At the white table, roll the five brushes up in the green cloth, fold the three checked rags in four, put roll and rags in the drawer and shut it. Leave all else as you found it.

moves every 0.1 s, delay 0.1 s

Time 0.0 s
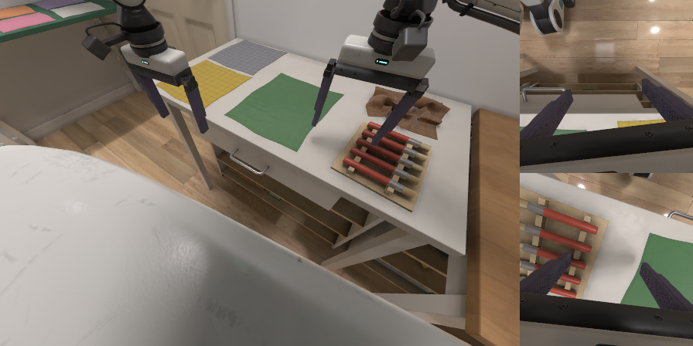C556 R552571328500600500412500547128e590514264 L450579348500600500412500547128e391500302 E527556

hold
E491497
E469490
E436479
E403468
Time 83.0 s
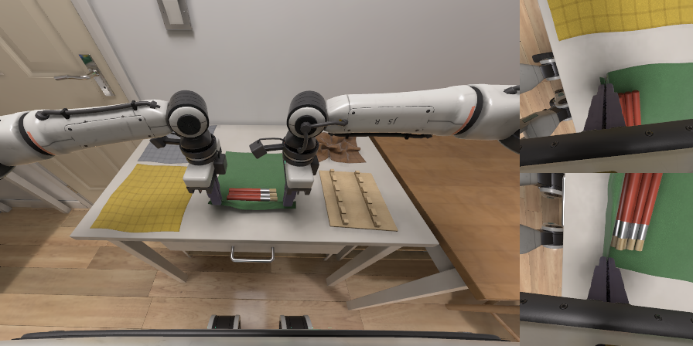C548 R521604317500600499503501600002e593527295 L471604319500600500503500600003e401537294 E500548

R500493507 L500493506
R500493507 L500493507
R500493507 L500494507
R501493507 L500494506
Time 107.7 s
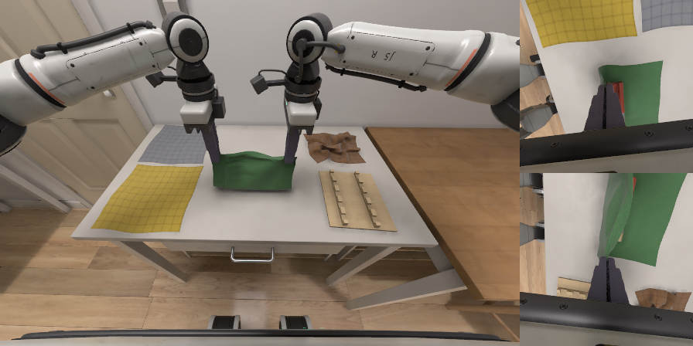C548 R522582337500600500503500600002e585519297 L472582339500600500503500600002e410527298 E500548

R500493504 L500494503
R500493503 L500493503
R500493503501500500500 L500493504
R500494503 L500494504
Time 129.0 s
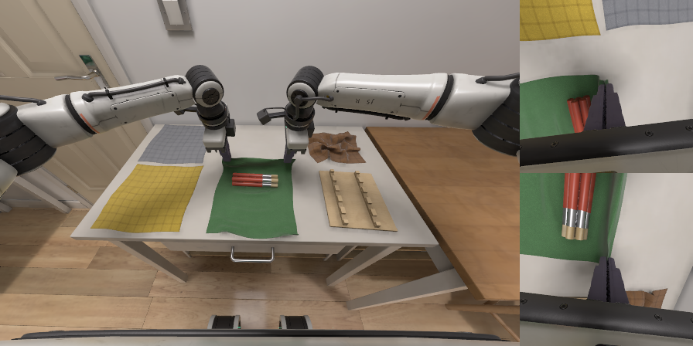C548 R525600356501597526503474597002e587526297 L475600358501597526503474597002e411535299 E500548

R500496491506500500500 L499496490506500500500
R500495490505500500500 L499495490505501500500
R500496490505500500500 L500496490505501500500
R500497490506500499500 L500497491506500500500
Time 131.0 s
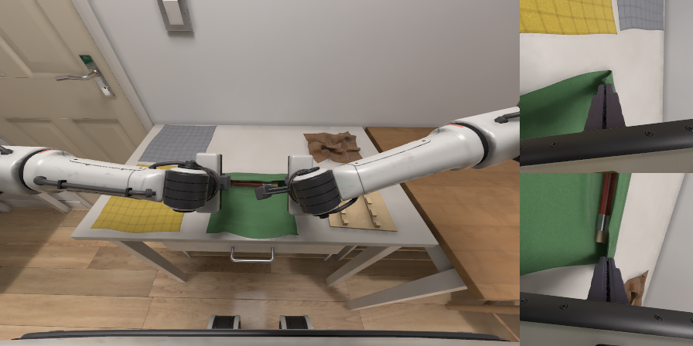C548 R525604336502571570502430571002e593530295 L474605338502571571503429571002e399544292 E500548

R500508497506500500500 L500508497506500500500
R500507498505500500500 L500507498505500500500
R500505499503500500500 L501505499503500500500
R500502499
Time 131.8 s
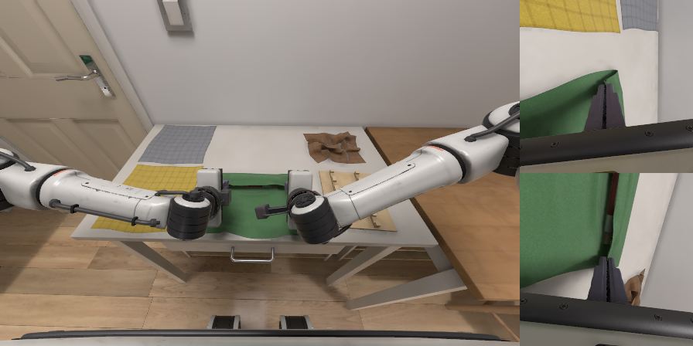C548 R525608335502565576502424565002e591535296 L474608337503565576502424565002e399548292 E500548

hold
hold
hold
hold
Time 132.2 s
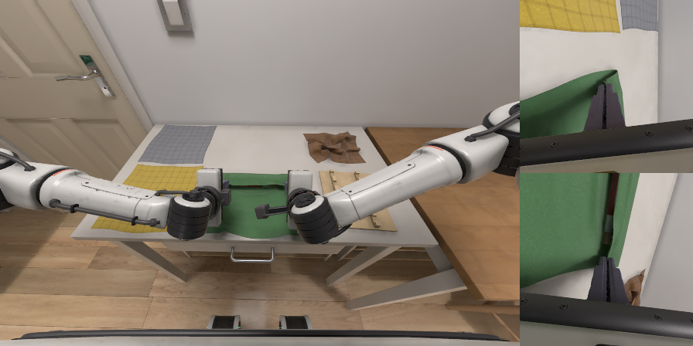C548 R525608335502565576502424565002e591535296 L474608337503565576502424565002e399548292 E500548

hold
hold
hold
R500500500501500500514 L500500500500500500514
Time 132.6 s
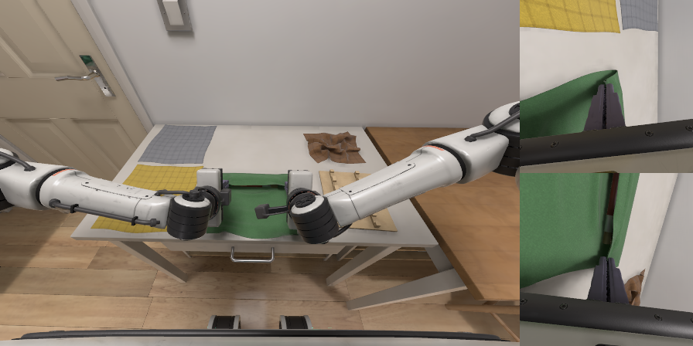C548 R525608335502565576502424565002e591534296 L474608337503565576502424565002e399548292 E500548

hold
hold
hold
hold
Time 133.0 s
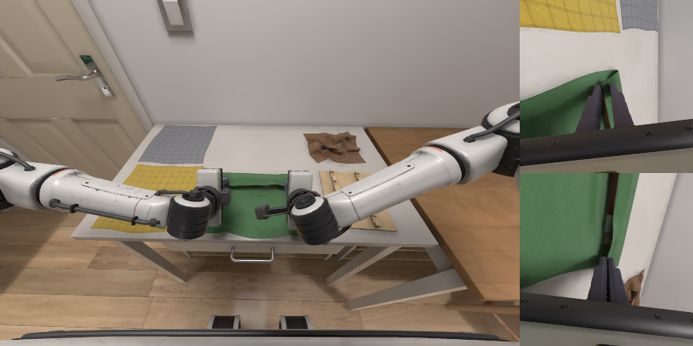C548 R525608335502564576502423564004e591535296 L474608337503565576502424565016e399548292 E500548

hold
hold
hold
hold
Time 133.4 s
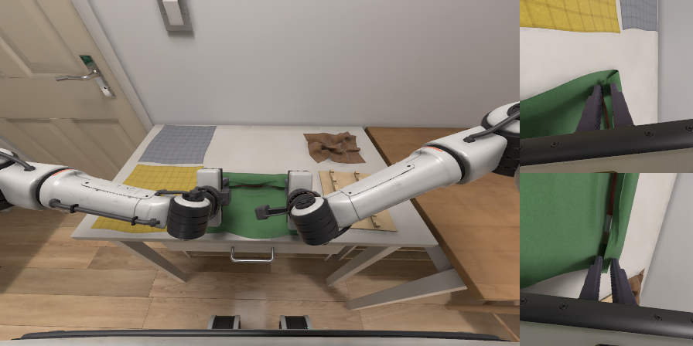C548 R525608335502564577502423564016e591535296 L474608337503565576502424565016e399548292 E500548

hold
hold
hold
hold
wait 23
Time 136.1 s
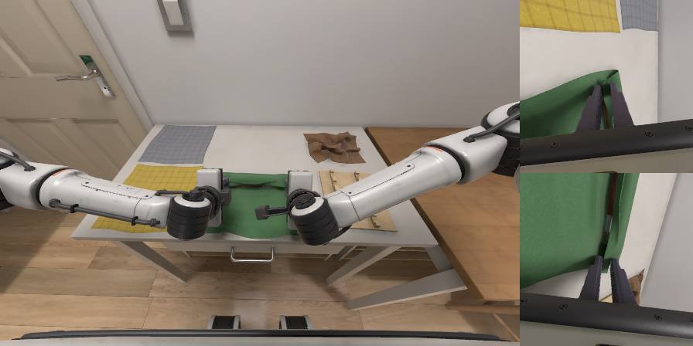C548 R525608335502564577502423564016e591535296 L474608337503565576502424565016e399548292 E500548

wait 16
L500500499
R500499499 L500499498
R500497496 L500497496
R500495494 L499495494
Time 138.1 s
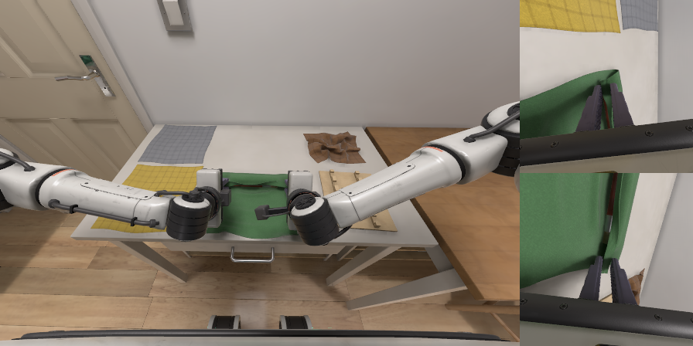C548 R525608334502564577502423564016e591535296 L474608336503565576502424565016e399548292 E500548

R500493492 L499494492
R500492491499500500500 L500493491
R502492493497500499500 L500492492499499500500
R504491495495500499500 L501491495496499500500
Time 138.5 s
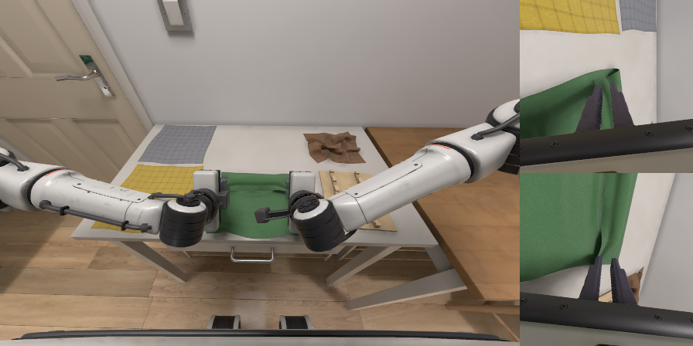C548 R525604330503566575502425566016e591533296 L474604332502565576502424565016e399547292 E500548

R508489498492500500500 L502489499491500500500
R512488502488501500500 L502488502487500500500
R514488504485501500500e522477486 L502487505485500501500
R515487505484500500500 L503487506484500501500
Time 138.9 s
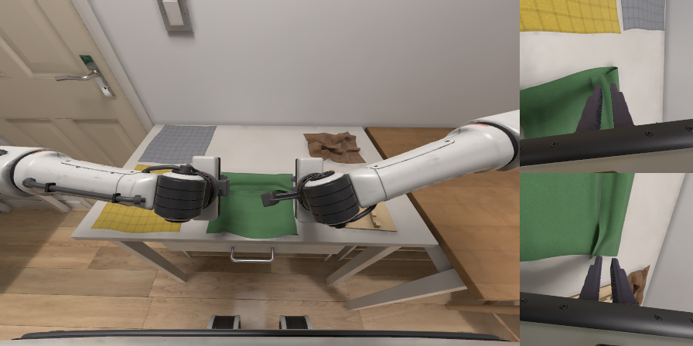C548 R529600330503576565502435576016e597527293 L475600333502575566502434575016e399542292 E500548

R515487505483500501500 L504487506484500500500
R516488506483500501500 L506488506484500500500
R518491507483500500500 L511492507483500500500
R520495507484500500500 L517496508483500500500
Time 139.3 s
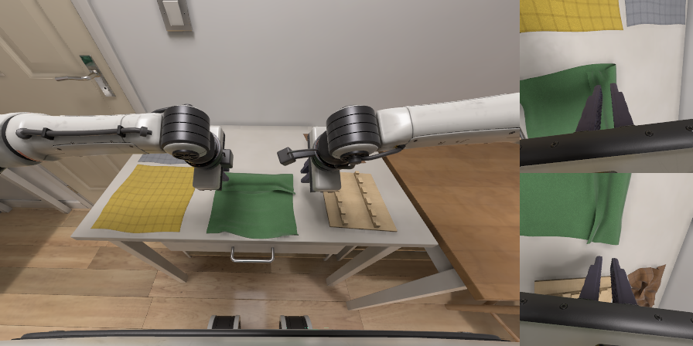C548 R536594333502590544503456590016e606520286 L477594336501589545503455589016e401535294 E500548

R521498508484500500500e505501496 L523500508484500500500e530494514
R522499509484500500500e504500497 L526502508484500500500
R523500509484500500500 L527503508484500500500
R523500509484500500500 L527504508485500500500
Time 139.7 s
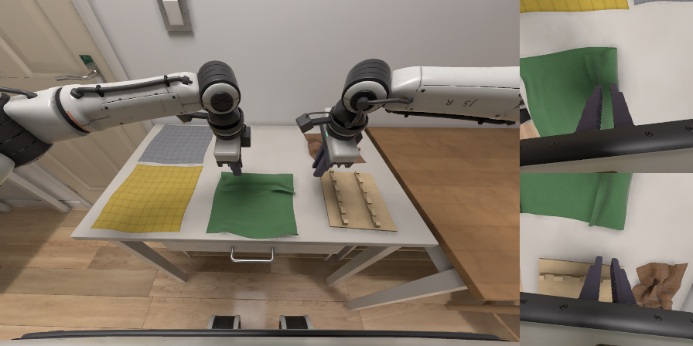C548 R545593337501598521503479598016e609519284 L487594339501598521503479598016e414532300 E500548

R519500507486500501500 L524503508487500500500
R515500506489500500500 L519502506490500500500
R510501503493500500500 L512501504494500500500
R504500502497500500500 L505501502497500500500
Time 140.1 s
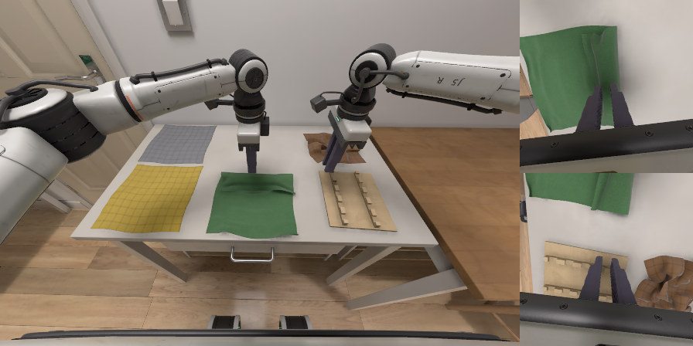C548 R553593339500600501503499600016e607521286 L497595342500600502503498600016e430534304 E500548

R502500501
hold
hold
L500500501
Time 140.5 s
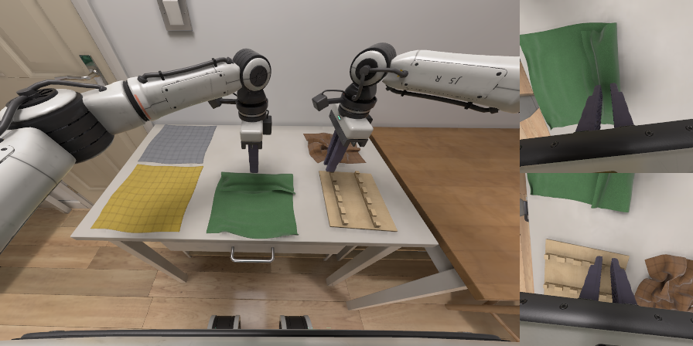C548 R554593340500600500503500600016e606521286 L498596342500600500503500600016e433534304 E500548

hold
L500500500500500500540
L500501500500500500540
L500501500500500500540
L500504500500500500540
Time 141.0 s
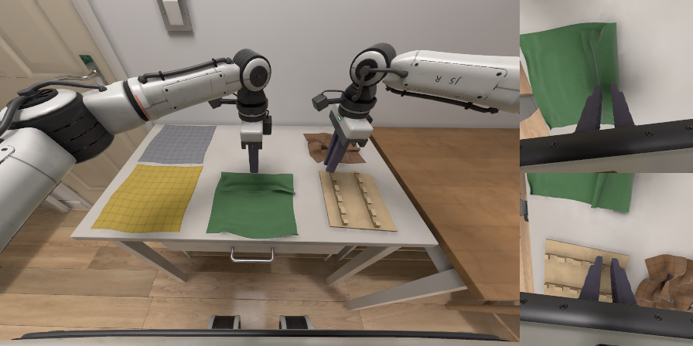C548 R554593340500600500503500600016e606521286 L498596342500600500503500600039e433534304 E500548

L500507501500500500527
L500509501500501500500
L501510501
L501510501500501500500
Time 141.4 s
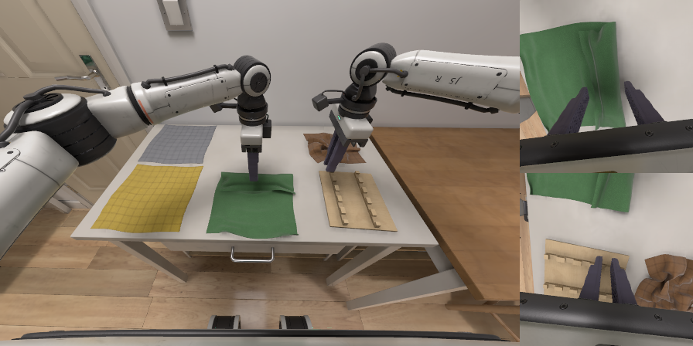C548 R554593340500600500503500600016e606521286 L498599342500600500504500600066e433536304 E500548

L501511501500501500500
L500511500
L500511500
L500511500
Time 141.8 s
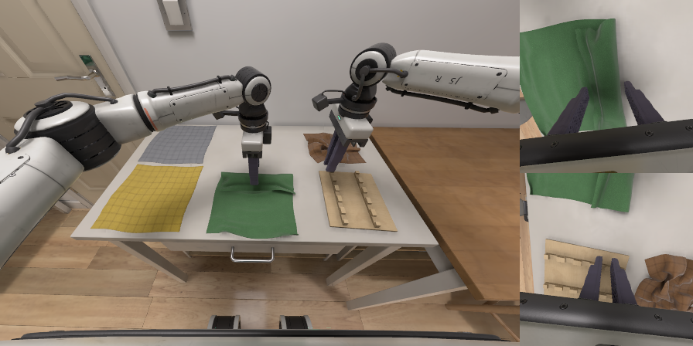C548 R554593340500600500503500600016e606521286 L498604342500600500505500600066e434538304 E500548

L500511500
L500510500
L500509501
L500508500
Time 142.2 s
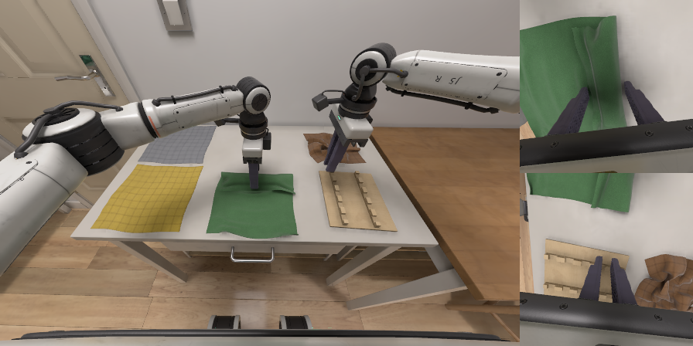C548 R554593340500600500503500600016e606521286 L498608343500600500505500600066e434541304 E500548

L500507500
L500507500
L500506500
L500505500e500499500
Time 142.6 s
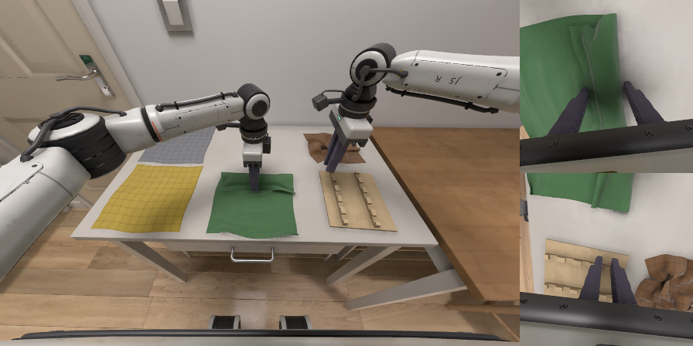C548 R554593340500600500503500600016e606521286 L498612343500600500505500600066e434543304 E500548

L500504500
L501503500
hold
hold
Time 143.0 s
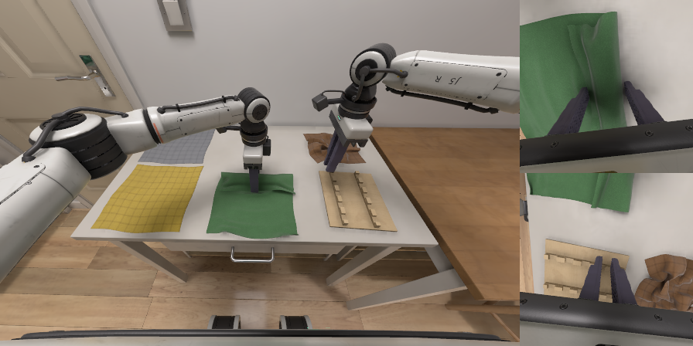C548 R554593340500600500503500600016e606521286 L498613343500600500505500600066e434543304 E500548

hold
L500500500500500500497
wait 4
L500500500500500500497
hold
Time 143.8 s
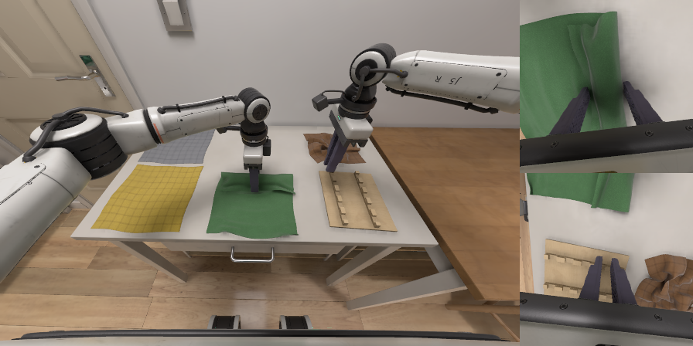C548 R554593340500600500503500600016e606521286 L498613343500600500505500600063e434543304 E500548

L500500500500500500497
hold
L500500500500500500497
hold
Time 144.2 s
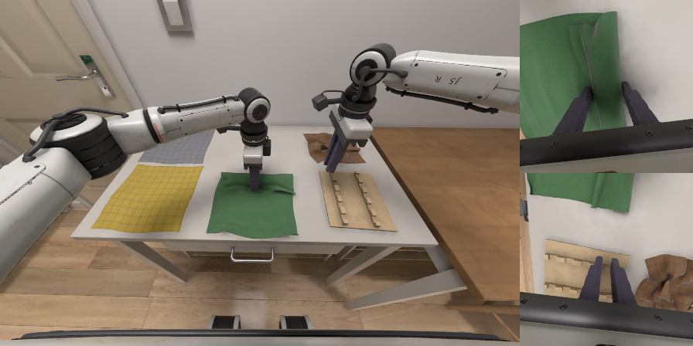C548 R554593340500600500503500600016e606521286 L498613343500600500505500600057e434543304 E500548

L500500500500500500497
hold
L500500500500500500497
hold
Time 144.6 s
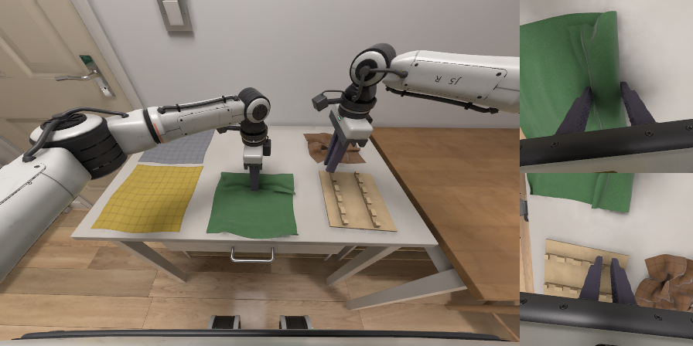C548 R554593340500600500503500600016e606521286 L498613343500600500505500600052e434543304 E500548

L500500501500500500497
hold
hold
hold
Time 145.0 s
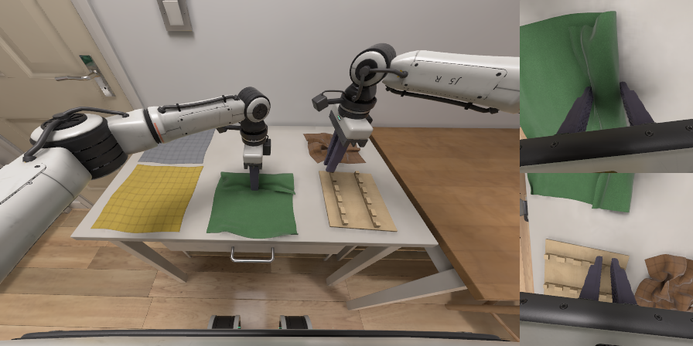C548 R554593340500600500503500600016e606521286 L498613343500600500505500600050e434543304 E500548

hold
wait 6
L500500500501500500500
L500500500502501500500
L500500500504501500500
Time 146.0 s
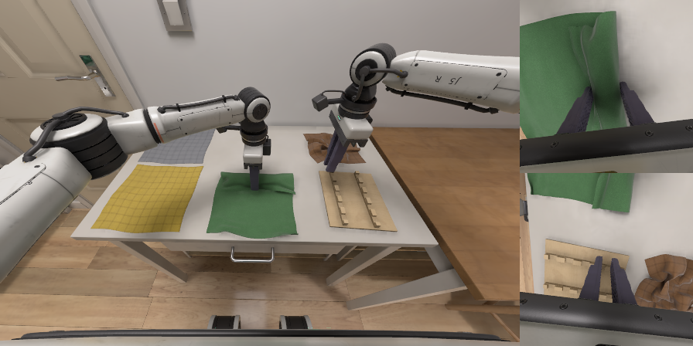C548 R554593340500600500503500600016e606521286 L498613343500600501505499600050e434542304 E500548

L499499501506500500500
L499498501508500500500
L500497500510500499500
L500497500511500499500
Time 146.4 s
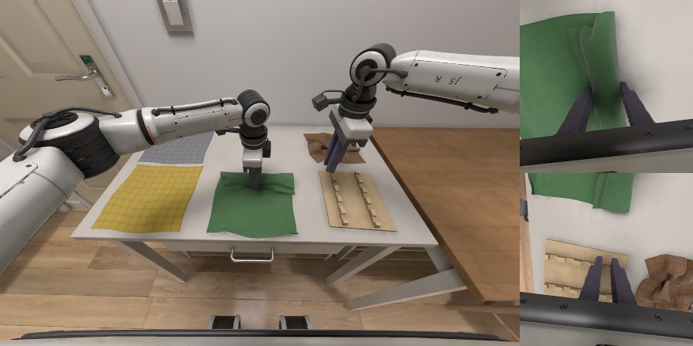C548 R554593340500600500503500600016e606521286 L498612343500599511506489599050e429542303 E500548

L500497501510500500500
L500497501510500500500
L500496500511500500500
L500496500511500500500
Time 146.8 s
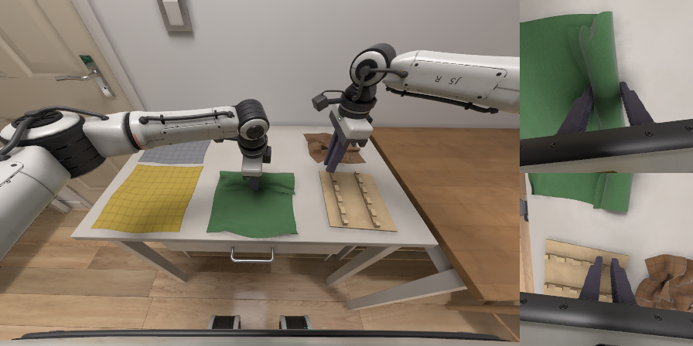C548 R554593340500600500503500600016e606521286 L498611343501597525506475597050e426541303 E500548

L500496500510500500500
L500497500510500500500
L500497500510500500500e495497499
L500496500510500500500
